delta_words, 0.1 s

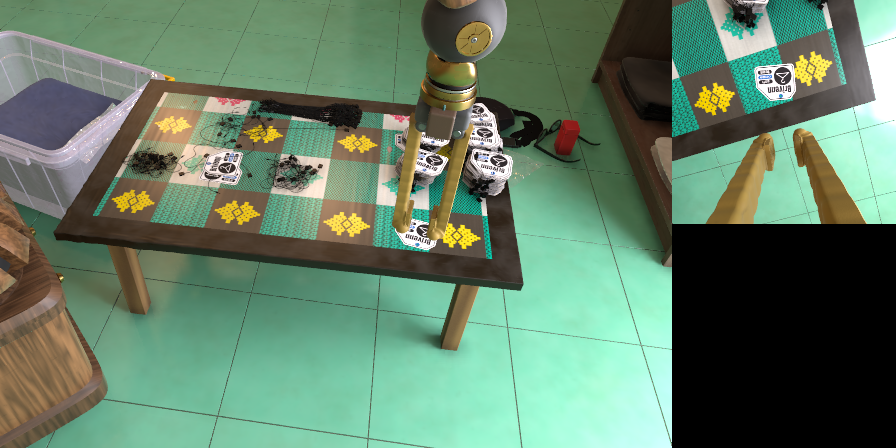R 156 617 629, -1 100 -1, 96 1 -26, 27. Camera 737, 3 71 71, 100 -4 0

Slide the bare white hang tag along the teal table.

R right 8 down 23 away 43 tipaway 1 ccw 4
